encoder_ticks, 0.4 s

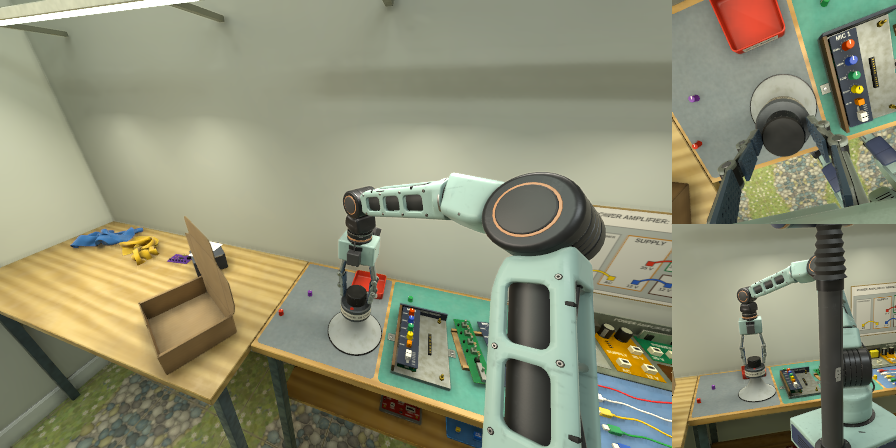R joints 24 41 55 88 -35 70 -123, 552 106 163, 0 0 -100, -34 -94 0, 69. Torso joints 328. Camera 11 140 673, 88 4 -47, 5 -100 0
2326,2518,2674,3050,1647,2839,645,69,328

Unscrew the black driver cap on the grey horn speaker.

2257,2468,2551,3049,1741,2807,1165,69,329
